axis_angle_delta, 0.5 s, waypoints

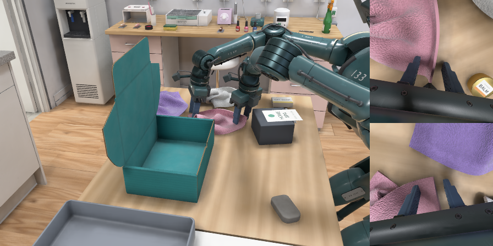R 605 -137 816, 17 7 -98, 37 -93 0, 46. L 425 -118 822, 14 -10 -98, -62 -79 -1, 43. Base. Camera 369 949 1411, 21 -84 -50, -97 -22 -3

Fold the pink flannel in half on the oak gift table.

right position: 0.0 0.0 -0.4; rotation: -0.91 0.40 0.08 0.4; gripper: 3.8
left position: 0.1 0.0 -0.2; gripper: 3.6
base: 0.0 0.0 0.0
